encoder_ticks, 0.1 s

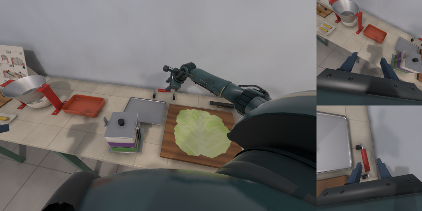R joints 42 48 -41 68 -117 49 -54, 629 -397 115, 59 14 -79, 72 -53 45, 44. L joints 29 63 -18 124 -118 71 19, 493 276 311, 66 -26 -71, -38 -93 -1, 68. Torso joints 446. Base. Head -29 47. Camera 99 -39 613, 60 -33 -73, -48 -87 0
2524,2591,1576,2822,717,2606,1431,44,2378,2764,1838,3457,700,2855,2267,68,446,0,0,2048,1718,2582

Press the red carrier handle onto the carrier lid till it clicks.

2530,2551,1567,2757,723,2576,1390,44,2378,2764,1839,3457,700,2855,2267,68,446,0,0,2048,1719,2582
